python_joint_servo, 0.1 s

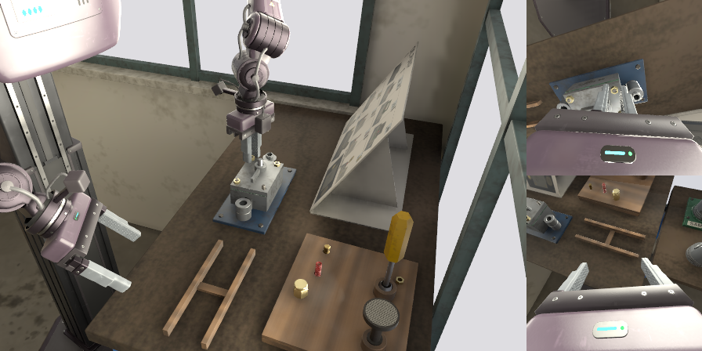R joints 45 71 -111 132 15 -34 -128, 328 -111 937, 52 44 -73, 64 -77 0, 98. L joints 60 77 -100 124 -59 -26 126, 281 293 898, 0 0 -100, 7 100 0, 20. Torso joints 859. Base. Camera 788 -380 1463, -46 66 -60, 82 58 0
right.servo_j([0.790, 1.239, -1.933, 2.308, 0.254, -0.591, -2.238])
right.gripper.move(0.098)
left.servo_j([1.044, 1.344, -1.738, 2.164, -1.032, -0.459, 2.197])
left.gripper.move(0.020)
torso.move(0.859)
base.move(0.000, 0.000, 0.000)

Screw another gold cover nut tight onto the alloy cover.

left.servo_j([1.094, 1.340, -1.795, 2.164, -1.020, -0.455, 2.376])
left.gripper.move(0.000)
